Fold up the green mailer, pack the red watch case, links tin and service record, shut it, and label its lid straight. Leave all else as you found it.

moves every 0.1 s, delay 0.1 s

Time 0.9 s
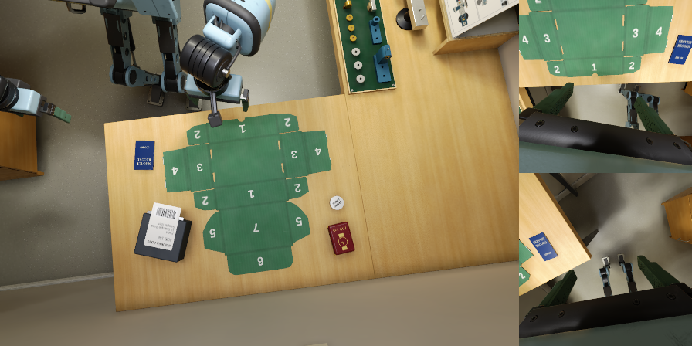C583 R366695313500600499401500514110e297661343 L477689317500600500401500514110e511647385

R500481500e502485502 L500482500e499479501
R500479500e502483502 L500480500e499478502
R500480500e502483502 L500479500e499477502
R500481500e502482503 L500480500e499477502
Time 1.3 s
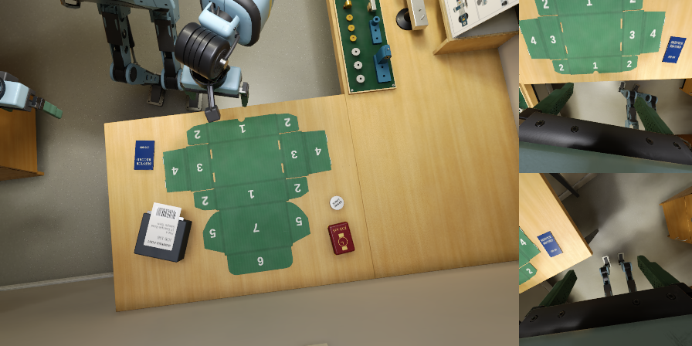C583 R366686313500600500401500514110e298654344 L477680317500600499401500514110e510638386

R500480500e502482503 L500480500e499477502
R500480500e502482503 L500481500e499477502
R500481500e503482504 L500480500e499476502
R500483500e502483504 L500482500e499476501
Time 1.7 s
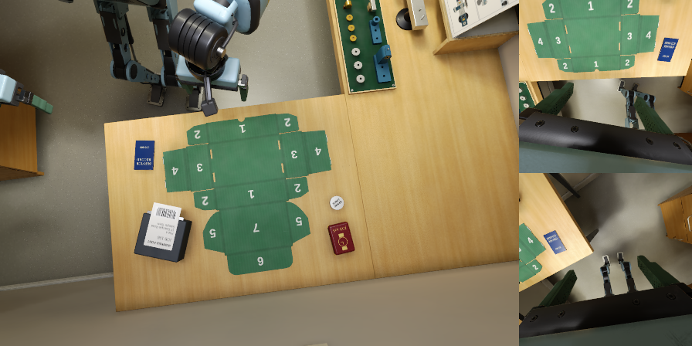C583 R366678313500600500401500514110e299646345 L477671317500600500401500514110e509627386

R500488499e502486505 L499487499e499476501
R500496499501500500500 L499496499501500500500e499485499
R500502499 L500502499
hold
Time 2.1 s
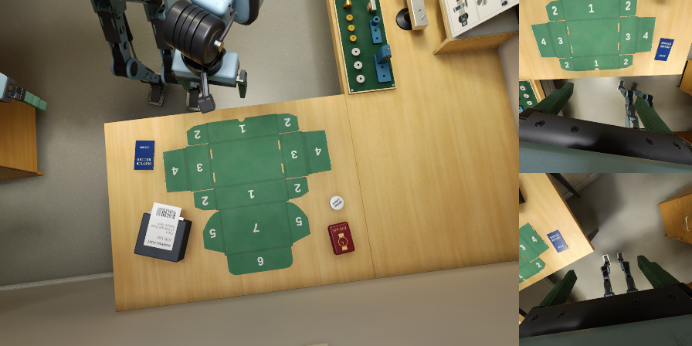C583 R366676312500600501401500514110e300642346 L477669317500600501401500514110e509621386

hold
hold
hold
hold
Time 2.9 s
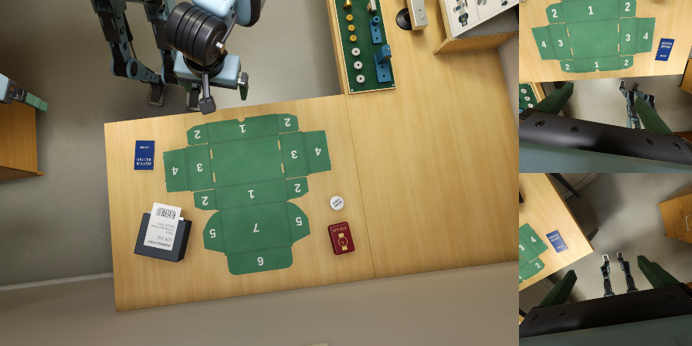C583 R366675312500600500401500514110e300642346 L478669316501600498402501518110e510622387

L504504496495508499500
R500500500 L504504494494510498500e505506505
L504504493493512498500e504505505
L504504492492514497500e506509506
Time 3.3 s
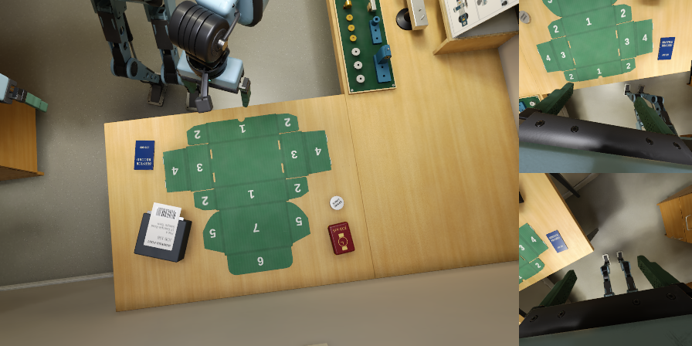C583 R366675312500600500401500514110e300642346 L479671313502599488406506534110e512624388

L505505490491516497500e507512506
L504505489490517496500
L503504488489519494500
L500503487488521493500
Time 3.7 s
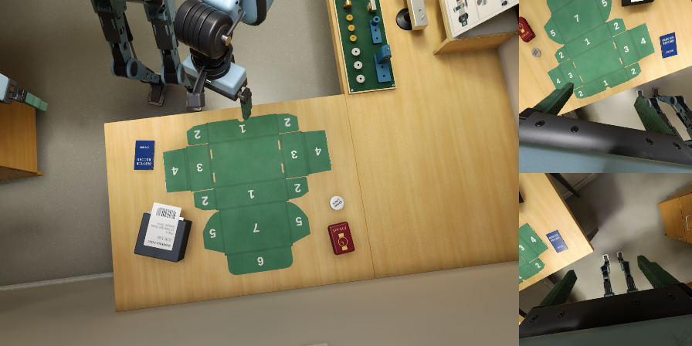C583 R366675312500600500401500514110e300642346 L481673308504596472420520557110e515631390

L498502485487523492500e508518505
L496501484485525491500e507519505
L493498483484526490500
L490496482483527488500
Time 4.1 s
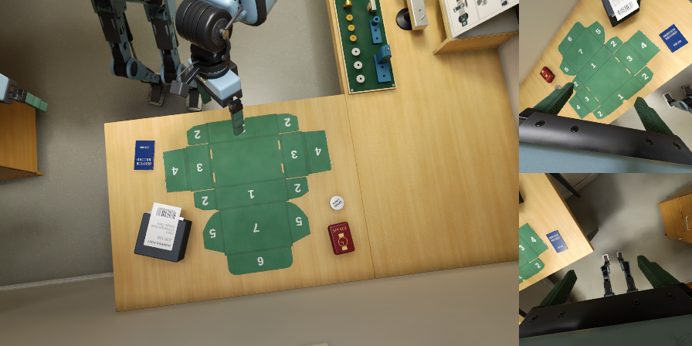C583 R366675312500600500401500514110e300642346 L479673302502588453446540574110e518639392

L486493482482528485500
L481490482480529483500e504523498
L477486482478529482500
L472480483476529480500
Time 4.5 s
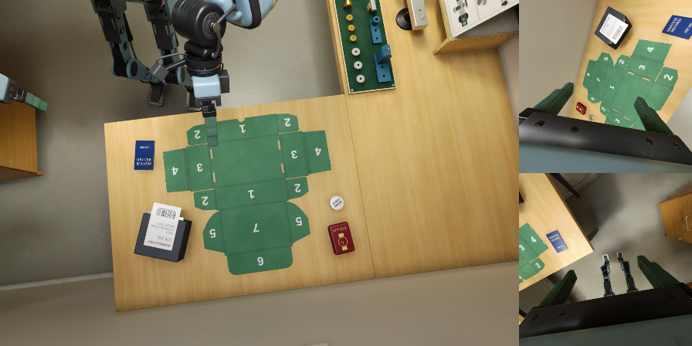C583 R366675312500600500401500514110e300642346 L469668293494567426499574568110e520650391

L468475483473529478500
L464468482469528477500e500532487
L464464481466525479500e497533485
L467462478465520483500e494527482
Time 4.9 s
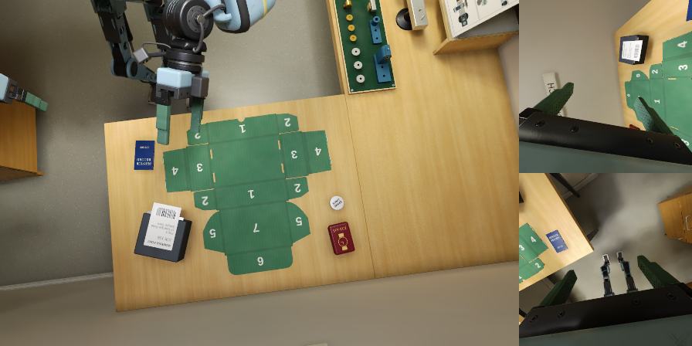C583 R366675312500600500401500514110e300642346 L456656287479536409541588526110e520662386

L473467476468516487500e494521483
L474468476469514489500e492518480
L473474480471513489500e492515481
L468480485471514488500e491513480
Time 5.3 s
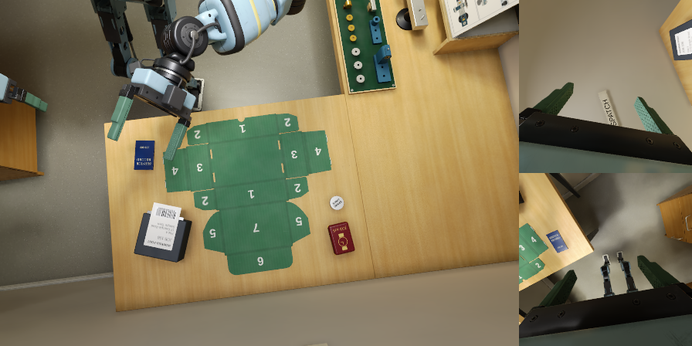C583 R366675312500600500401500514110e300642346 L443643277461499408557578475110e516671378

L462483492472515486500e490510480
L455491498473516483500e488509477
L450496504472517481500e487505476
L446507510473518479500e486504476
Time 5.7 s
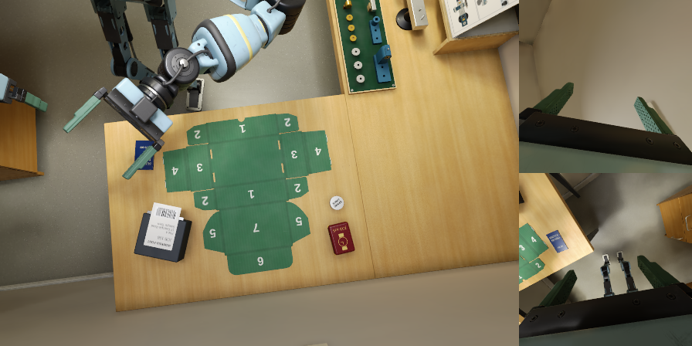C583 R366675312500600500401500514110e300642346 L421639277433474430560537429110e511674368

L443513516473519477500e485502476
L443522521474520476500e486497477
L443533525475521473500e484495476
L448540527475522473500e484493477
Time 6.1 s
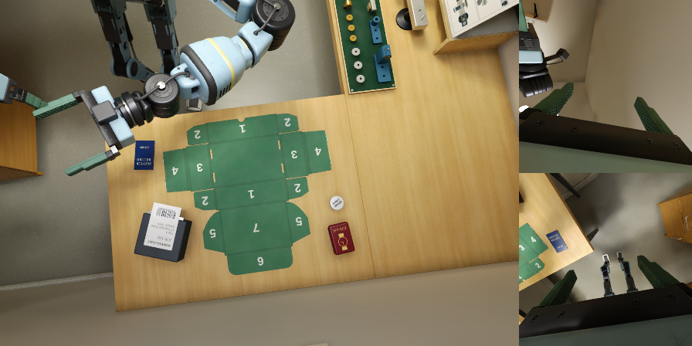C583 R366675312500600500401500514110e300642346 L399648285411480460542492410110e505674358

L456546528477522472500e484490478
L463548529477523471500e484488479
L470547530476523471500e483486480
L478544528476523473500e483484481
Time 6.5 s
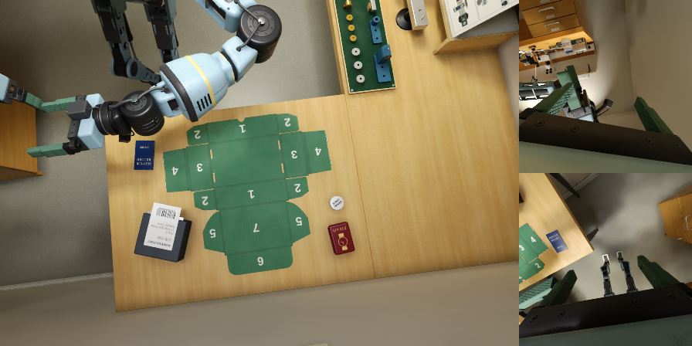C583 R366675312500600500401500514110e300642346 L383668298401513495498450414110e497669348

L485541525476524473500e481483481
L493538521477523474500e482482483
L499534516478522475500e482480485
L505532511479521475500
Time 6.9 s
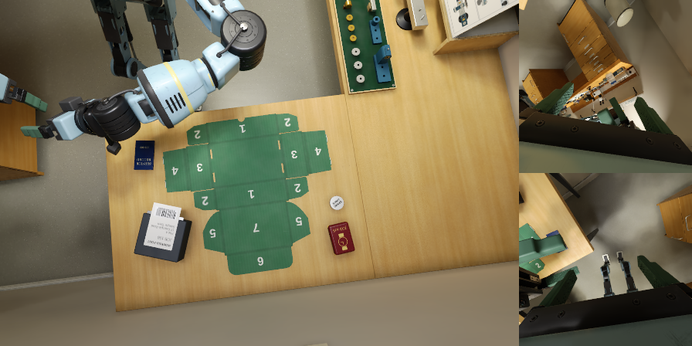C583 R366675312500600500401500514110e300642346 L380685307416551517449434444110e490662341

L510526506480520476500
L514524501482518476500
L517519497484516477500
L518515493486515479500e486481493
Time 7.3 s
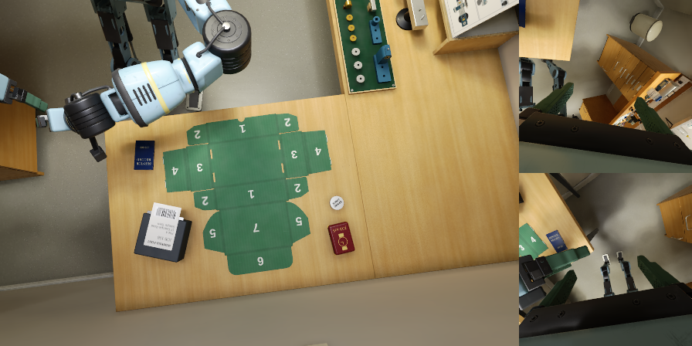C583 R366675312500600500401500514110e300642346 L386695308445581518417448481110e483655337

L519511492487513480500e486481494
L519507491489511481500e489484496
L518504490490509483500e490485497
L516502490492507486500
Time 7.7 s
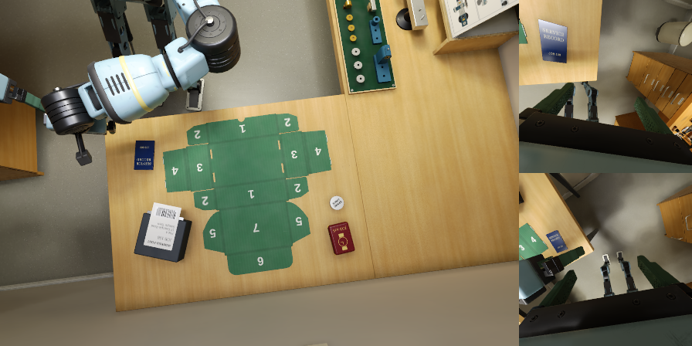C583 R366675312500600500401500514110e300642346 L394699304472596510404472504110e477648335

L514499491493506488500
L512499493494505489500
L510499494496504491500
L507499496497503494500
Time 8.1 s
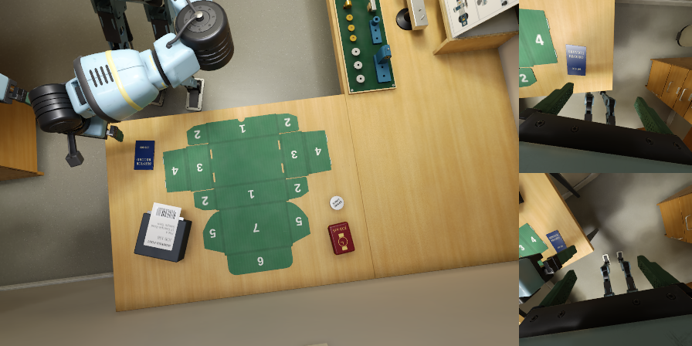C583 R366675312500600500401500514110e300642346 L400698300489599503402488513110e474644334

L504499497
L501499499499500499500
L500500500
hold
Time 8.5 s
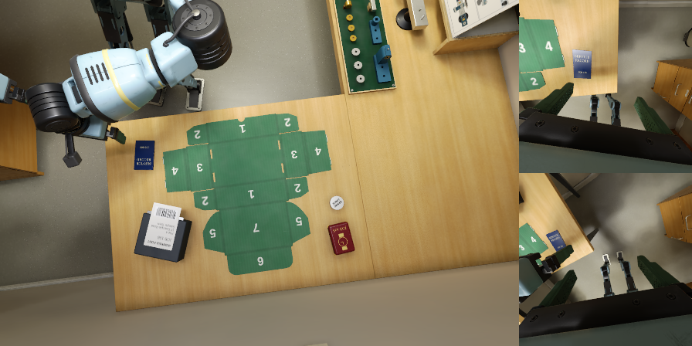C583 R366675312500600500401500514110e300642346 L401698299491600501401491515110e474643334

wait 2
B501502501
B501506502
B502510504
B503513505
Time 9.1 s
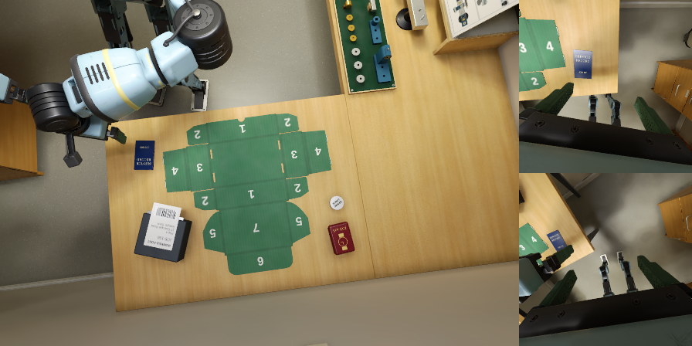C583 R367675312500600500401500514110e302642345 L402698299491600501401491514110e477643334

B504516507
B504519508
B505522509
B505524510
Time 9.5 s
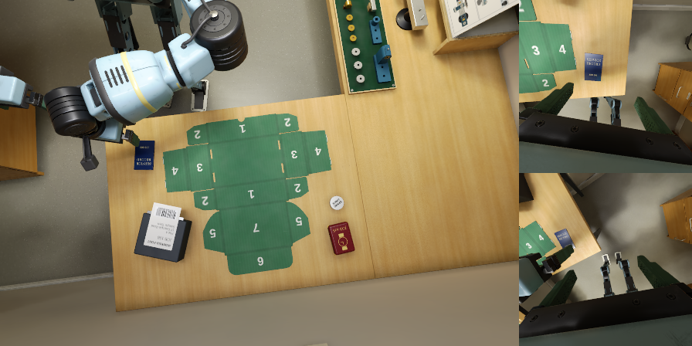C583 R377675309500600500401500511110e312642340 L412698297491600501401491512110e487643333

B506527511
B507530512
B507532513
B507533514
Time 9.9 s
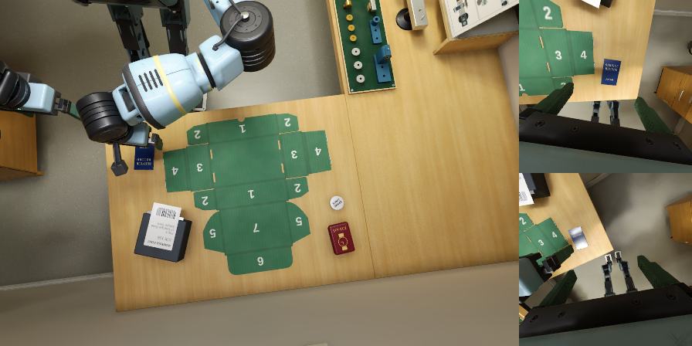C583 R393675304500600500400500508110e328642333 L429698294491600501401491509110e502643333

B507535515
B508537515
B508538515
B509538516
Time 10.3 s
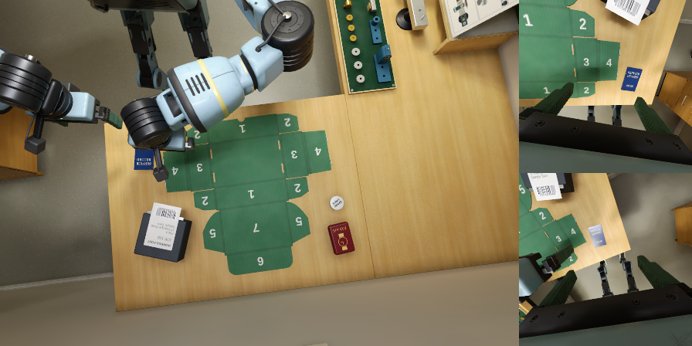C583 R417675299500600500400500503110e347642326 L453698290491600500400491504110e522643333

B509539516
B508539516
B508539516
B508539516
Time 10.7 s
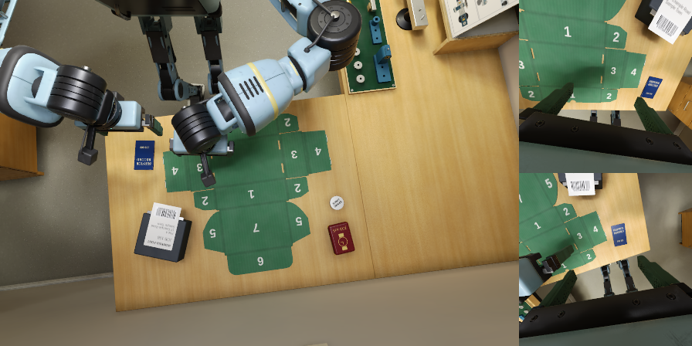C583 R437675296500600500400500499110e369642318 L473698288491600500400491499110e543643334

B508538516
B508537515
B508536515
B508534514
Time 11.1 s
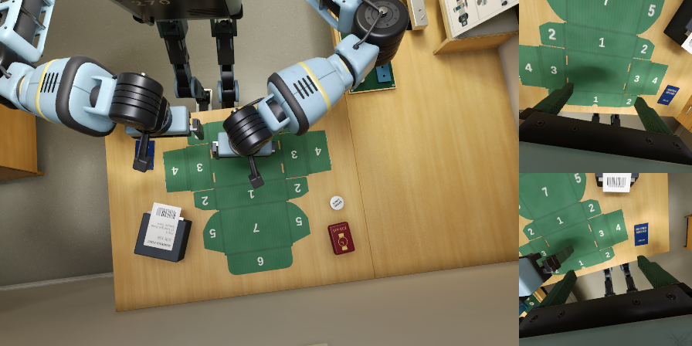C583 R459675293500600500400500494110e390642312 L495698287491600499401491495110e563643336

B507533513
B507530512
B506528512
B506526511
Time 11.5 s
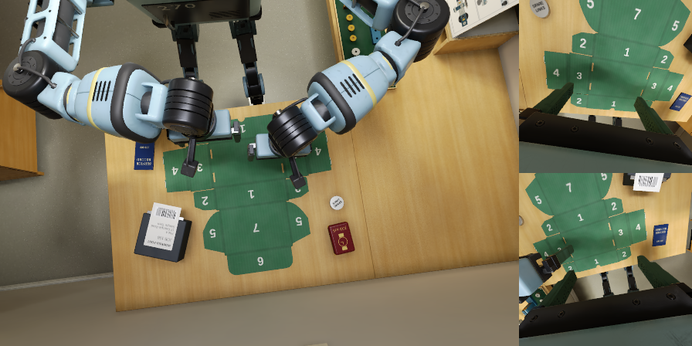C583 R478675291500600500401500490110e407642308 L514698287491600499401491491110e579643338

B505523509
B504520508
B504516507
B503513506
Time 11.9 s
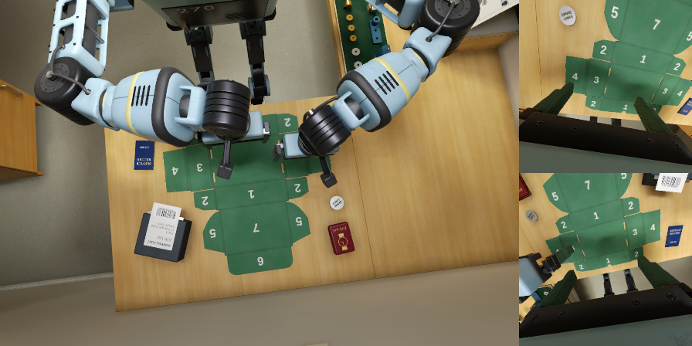C583 R491675290500600500401500487110e419642305 L528698287491600499401491488110e590643340

B502510504
B502508503
hold
hold
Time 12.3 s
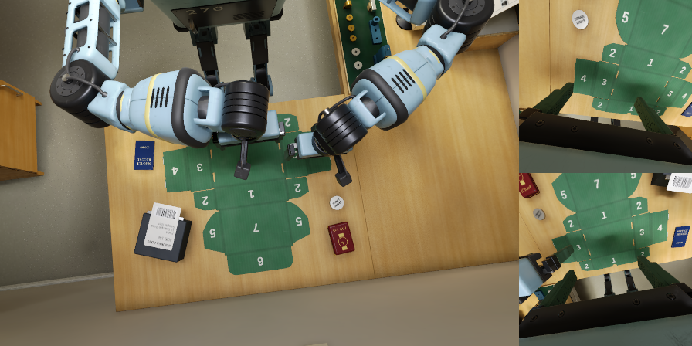C583 R496675290500600500401500486110e423642304 L533698287491600499401491487110e594643341

hold
hold
hold
hold
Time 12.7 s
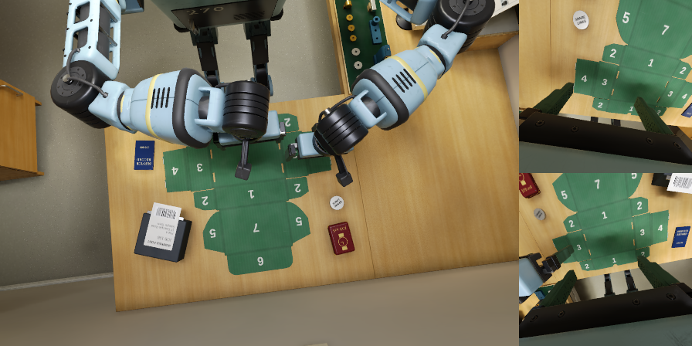C583 R496675290500600500401500486110e423642304 L533698287491600499401491487110e594643341

hold
hold
R485512491500500499460e482497499 L497517485500500500460
R471525482500500499460e465496499 L495535470500500500460
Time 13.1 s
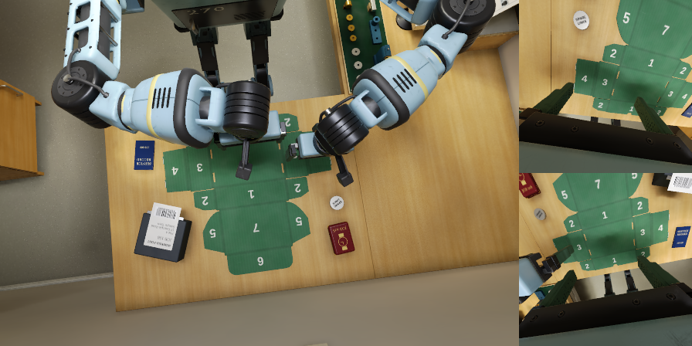C583 R496676290500600500401500486110e420641304 L533699287491600498401491487110e593644339

R463531477501500498460e459503499 L495546468501500500460
R463530478501500498463 L498548474500500500460
R465529480500500498500 L501551482499499500473
R466530480 L502550488
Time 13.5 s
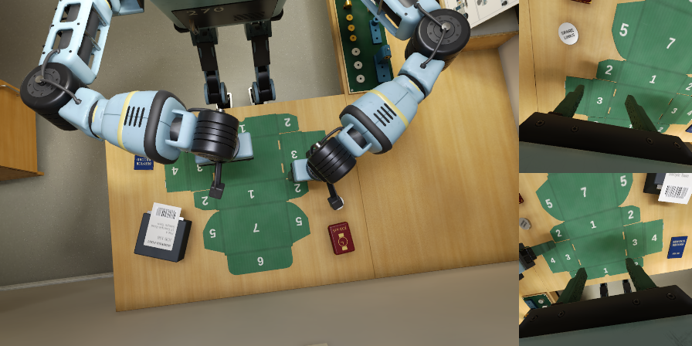C583 R478690279503600501401503486055e404646304 L532721274491600499401491486054e586655332

R465529479500500499500 L501531492
R465530479500500499500
R467532479500500498500 L500500500
R471535481500500498500 L501500501
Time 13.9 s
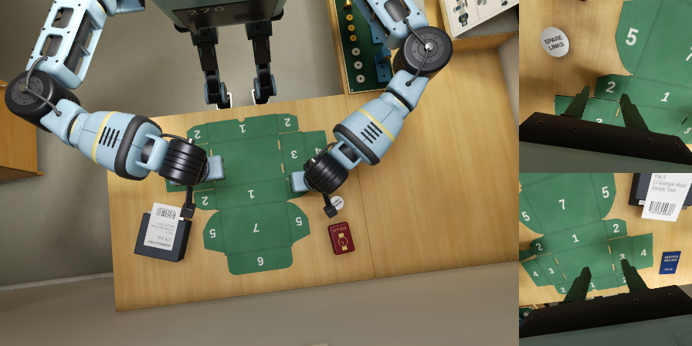C583 R465702271505600501401505486055e392654305 L532729272491600499401491486054e584659331

R478539482
R486544483500500499500
R494547485500501498500
R499545488
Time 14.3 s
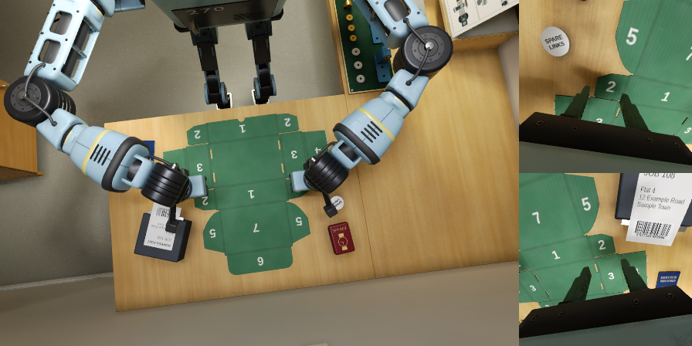C583 R457720264507600501401507486055e388664306 L532729272491600499401491486054e584660331

R500528493500500499500
hold
hold
hold
